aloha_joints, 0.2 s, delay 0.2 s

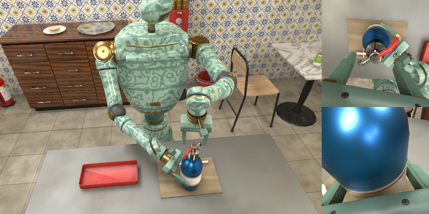R joints 36 -3 -43 63 -135 32 -46, 565 130 76, 52 76 -38, 83 -56 0, 91. L joints 87 15 -63 65 128 -143 -89, 563 126 295, 1 2 -100, -18 -98 -2, 68. Torso joints 432. Base. Camera 1180 -52 991, -77 6 -64, 9 100 -1
[1.524, 0.264, -1.106, 1.132, 2.235, -2.488, -1.556, 0.62, 0.632, -0.058, -0.750, 1.097, -2.349, 0.561, -0.798, 0.83, 0.432, 0.000, 0.000, 0.000]

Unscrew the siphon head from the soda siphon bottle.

[1.450, 0.265, -1.064, 1.160, 2.152, -2.467, -2.370, 0.62, 0.632, -0.058, -0.750, 1.096, -2.344, 0.559, -0.801, 0.74, 0.432, 0.000, 0.000, 0.000]
